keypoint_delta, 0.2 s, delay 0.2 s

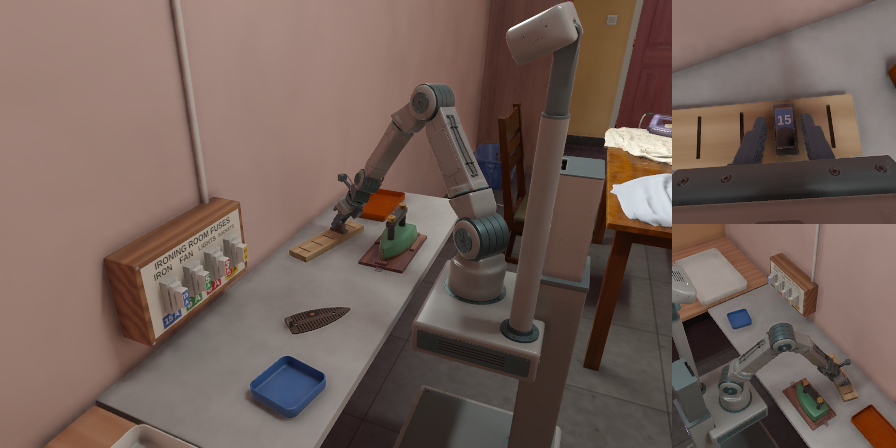R -7 756 1589, -43 82 39, 67 0 74, 38. Base. Camera 816, -1 43 90, 100 2 0

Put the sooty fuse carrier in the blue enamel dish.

R500508500501501501501501501 B500500500
